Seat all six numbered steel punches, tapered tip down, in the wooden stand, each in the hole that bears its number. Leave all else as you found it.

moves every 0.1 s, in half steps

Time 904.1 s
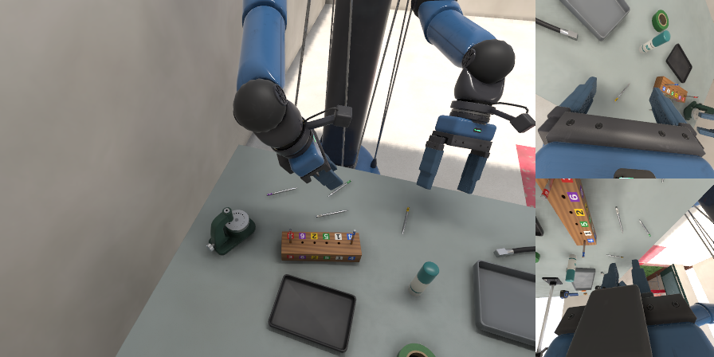C549 R523618350555583510482500598026e494554423 L576625345477579443408463486094e595583458

R500498500500498500500
hold
R500500500
hold
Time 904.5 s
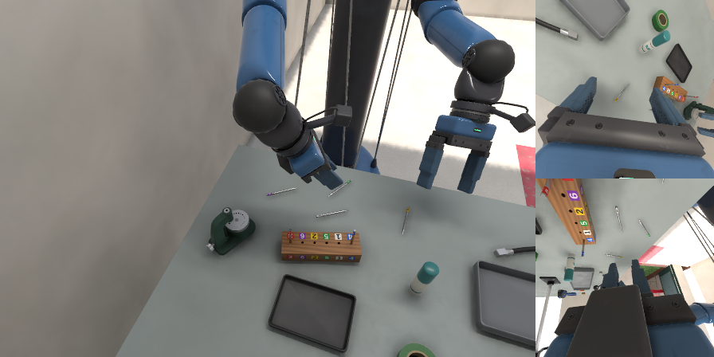C549 R523618350554583511481500598026e494553422 L576625345477579443408463486094e595583458

hold
R500502500 L500498500
R500510500e500510500 Le500510502
R500516500e500520500 Le500520500
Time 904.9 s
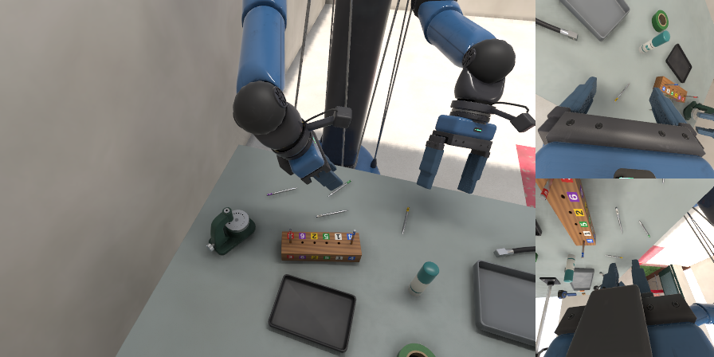C549 R523619350554583511481500598026e494554422 L576624345477579443408463486094e595584458

R500522500e500526500 L500498500e500526500
R500526500e500528500 Le500528498
R500532500e500534500 Le499534496
R500536500e500538500 Le499538494
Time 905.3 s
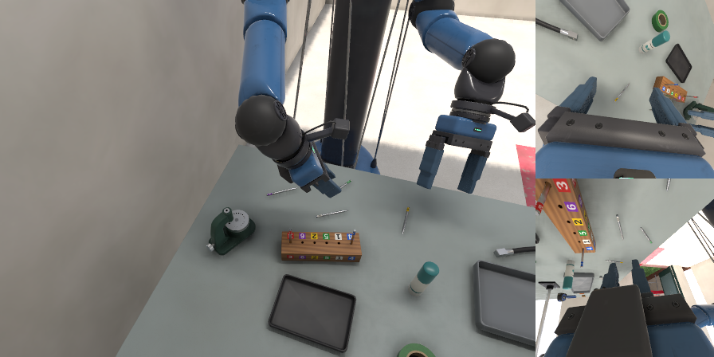C549 R523626350554583511481500598026e494560422 L576624345477579443408463486094e595590458

R500538500e500540500 Le499540494
R500538500e500538500 Le499540492
R500538500e500538500 Le499540490
R500536500e500538500 Le501540490
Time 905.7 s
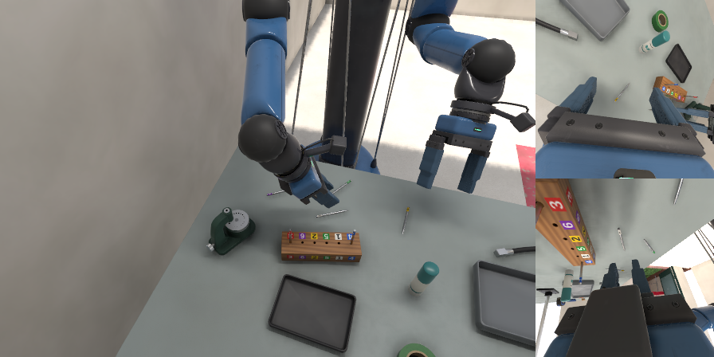C549 R523635350554583511481500598026e494569422 L576624345477579443408463486094e594599456

R500534502e500538500 Le501538490
R500530502e500534500 Le499534490
R500526500e500526500 L500500500e499528492
R500520500e500520498 Le501522492
